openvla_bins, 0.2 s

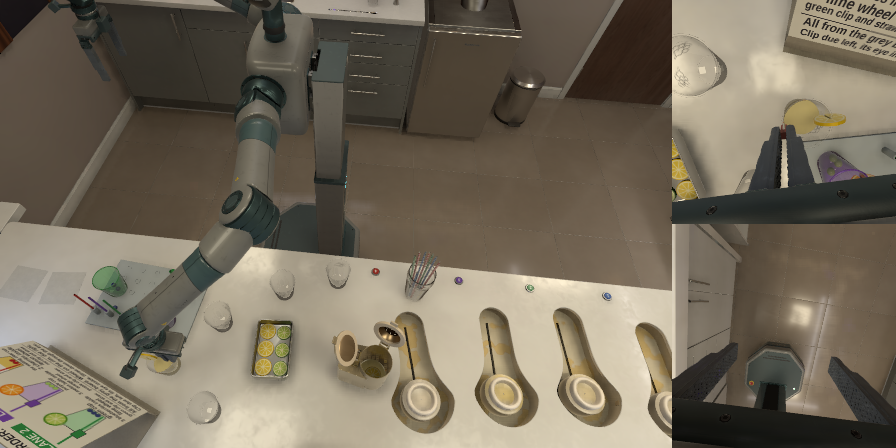R -749 -538 1310, -1 55 83, 9 -83 55, 128. L -447 358 1050, -10 54 84, -99 -15 -2, 8. Base. Camera 1202, 1 -55 -83

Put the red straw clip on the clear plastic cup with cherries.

128 128 128 128 128 128 255 127 132 135 128 128 128 11 128 128 128
